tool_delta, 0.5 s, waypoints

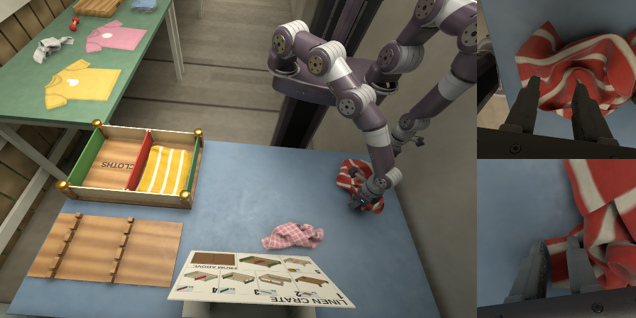R 532 828 357, 2 100 3, 69 -3 73, 26. L 617 727 510, 0 100 0, -31 0 -95, 38. Base. Camera 1644, 5 83 55, 100 -6 0

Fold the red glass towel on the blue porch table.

R500499503500500500500 L501500500 B500500500
